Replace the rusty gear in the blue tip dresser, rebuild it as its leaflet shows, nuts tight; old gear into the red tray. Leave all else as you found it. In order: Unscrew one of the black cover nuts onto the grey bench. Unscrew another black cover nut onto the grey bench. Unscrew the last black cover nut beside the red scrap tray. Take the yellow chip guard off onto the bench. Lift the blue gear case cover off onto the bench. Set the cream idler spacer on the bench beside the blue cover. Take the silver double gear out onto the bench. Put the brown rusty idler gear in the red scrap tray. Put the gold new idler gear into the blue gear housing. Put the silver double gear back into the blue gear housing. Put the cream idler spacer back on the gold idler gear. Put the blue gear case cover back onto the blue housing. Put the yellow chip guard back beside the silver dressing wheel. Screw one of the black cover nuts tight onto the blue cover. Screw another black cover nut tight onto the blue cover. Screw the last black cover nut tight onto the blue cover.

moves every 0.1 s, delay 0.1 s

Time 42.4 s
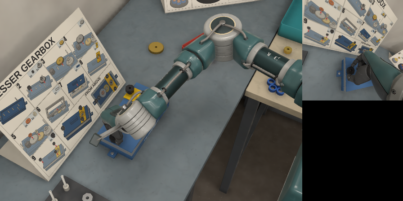C553 R472744401500600500444500583014t515526625i515566626m506543574r490540566l479539559e546683438

R500500499500466500500t500506499i500496499e523494519
R500499499500452500500t500511498i501492498m500500498r500501498l500501498
R500499499500445500500t501516496i502488496m500500497r500500497l501500497e534491524
R500499499500445500500m500500497r500500497l501501497e527485518
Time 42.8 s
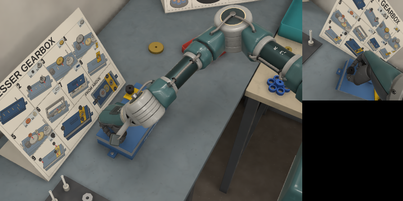C553 R472745401501600500412501548013t515526625i515565626m506543574r490540566l479539559e555680445

R500499498500453501500t501515496i502486495m500500497r500500497l501501497
R500499498499461501500t501514497m500500497r500500497e511490507
R501499498499465500500i502486496m500500497r500500497l500500498
R500498499499467500500m500500497r500500497l500500498
